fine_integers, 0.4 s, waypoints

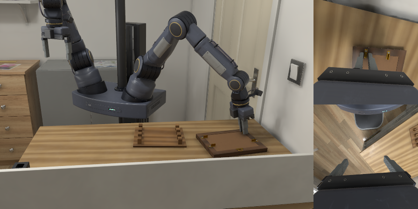R 369 -77 309, 0 0 -100, 0 100 0, 110. L 170 702 35, -15 19 -97, 79 61 0, 14. Base. Camera 1299 786 547, -86 -37 -35, -40 92 2
36937,-7687,30857,-4,-31397,21,11000,17017,70242,3480,-12852,-26145,-1543,1391,0,0,0

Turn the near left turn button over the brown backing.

36932,-7676,30848,-2,-31407,14,11000,16880,69541,7229,-12895,-26132,-1543,7551,2,-5,-3
